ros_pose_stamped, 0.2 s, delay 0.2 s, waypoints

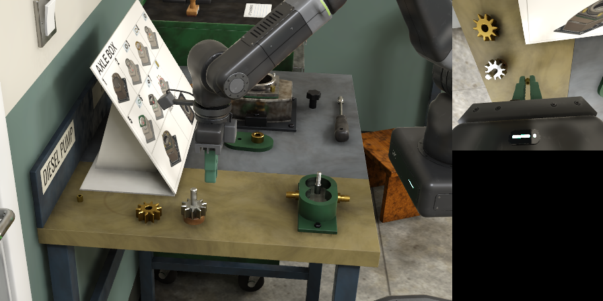R 598 134 909, 1 0 -100, -19 -98 0, 9. Base. Camera 663 1307 1608, -7 -87 -48, -100 7 2
pose: {position: {x: 0.5981, y: 0.1338, z: 0.9091}, orientation: {x: -0.996, y: 0.093, z: -0.003, w: 0.002}}
gripper: {position: 0.0091}
base: {forward: 0.0000, left: 0.0000, turn_left: 0.000}

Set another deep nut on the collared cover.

pose: {position: {x: 0.5889, y: 0.0818, z: 0.9824}, orientation: {x: -0.996, y: 0.094, z: -0.001, w: -0.002}}
gripper: {position: 0.0000}
base: {forward: 0.0001, left: 0.0005, turn_left: 0.000}
